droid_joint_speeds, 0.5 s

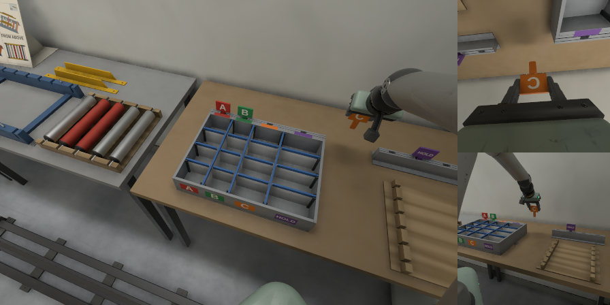R joints -37 26 2 94 -3 25 2, 556 408 180, 45 35 -82, -62 79 0, 53. Torso joints 438. Base. Camera -28 212 635, 32 50 -80, 84 -54 0

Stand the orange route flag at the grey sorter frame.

[-0.64, 0.04, -0.26, -0.06, -0.26, 0.07, 0.63, 0.60, 0.000, 0.000, 0.000, 0.000]
